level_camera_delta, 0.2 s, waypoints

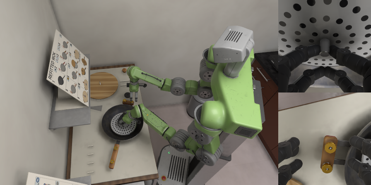R -10 1171 914, 0 100 0, -3 0 -100, 71, tips 19 -43 146, 18 44 147, -18 43 147, -18 -43 147. L -99 1236 727, -51 84 19, -35 0 -94, 6, tips 18 11 146, 18 -11 145, -18 -4 146, -18 5 145. Base. Camera 1327, 2 78 63, 100 -2 0

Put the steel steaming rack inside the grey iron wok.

R500500500500500500501t500500500i500500500m500500500r500500500 L500504499500500500494t500475486i502536477m500535475r500466476 B500500500
